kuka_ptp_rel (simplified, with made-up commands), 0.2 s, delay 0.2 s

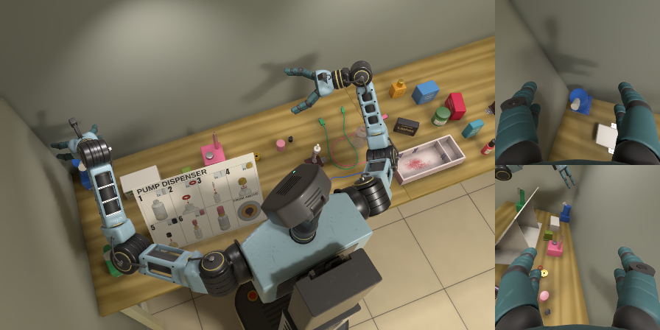R joints 32 40 10 106 -81 88 -146, 504 -232 318, 41 85 -35, 89 -28 37, 112, tips 19 -66 131, 19 66 131, -19 66 131, -19 -66 131. L joints 62 47 -18 88 -145 90 -80, 638 451 333, 74 24 -63, 17 -97 -17, 112, tips 19 66 131, 19 -66 131, -19 -66 131, -19 66 131. Torso joints 643. Base. Camera -221 260 1472, 42 -18 -89, -45 -89 -3

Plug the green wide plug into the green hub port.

R: PTP_REL {A1 -0.13, A2 0.03, A3 0.22, A4 -0.14, A5 0.14, A6 0.10, A7 -0.18}
L: PTP_REL {A1 0.11, A2 -0.10, A3 -0.12, A4 0.17, A5 -0.12, A6 0.18, A7 0.13}
SET_base({forward -2.3, left -20.0, turn_left 0.14})
